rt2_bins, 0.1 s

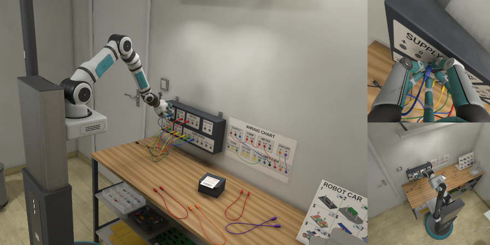R 787 137 1040, 79 -1 -61, -20 -95 -25, 29, tips 0 -22 146, 22 -7 146, 13 18 147, -13 18 147, -21 -8 147. Base. Camera -532 -1284 1688, 68 65 -34, 72 -69 9

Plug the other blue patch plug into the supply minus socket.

0 127 128 128 127 122 128 208 128 128 128 128 128 128 128 128 128 128 128 128 128 128 128 128 128 128
